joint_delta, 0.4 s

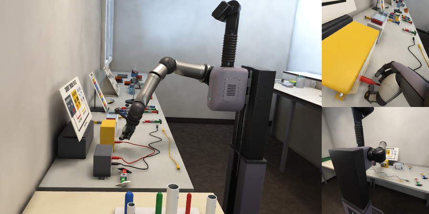R joints 106 -11 30 73 108 56 6, 559 12 52, 46 22 -86, -19 -92 -34, 13, tips 14 21 91, 14 58 91, 5 37 61, -8 34 55. Torso joints 827. Base. Camera 521 1433 568, -10 -97 -23, -99 9 6

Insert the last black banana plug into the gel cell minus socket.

R554512510581498495534499t500500500i500500500m500500501r500500501 B500500500
